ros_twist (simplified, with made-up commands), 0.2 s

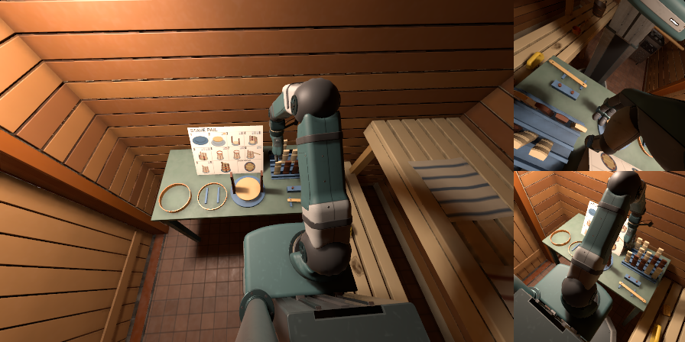R 555 16 1037, 36 -15 -92, -91 16 -38, 29, tips 15 24 125, 24 69 125, 6 69 126. Base. Head -4 58. Camera 9 168 1744, 53 -4 -85, -7 -100 0

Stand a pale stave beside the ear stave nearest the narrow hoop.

twist: {linear: {x: 0.012, y: -0.010, z: -0.182}, angular: {x: 0.12, y: 0.03, z: 0.41}}
gripper: {position: 0.030}
thumb: {thumb_x: 0.000, thumb_y: 0.000, thumb_z: 0.000}
index: {index_x: 0.000, index_y: 0.000, index_z: 0.000}
middle: {middle_x: 0.000, middle_y: 0.000, middle_z: 0.000}
cmd_vel: {linear: {x: 0.000, y: 0.000}, angular: {z: 0.00}}
head: {pan: 0.00, tilt: 0.00}
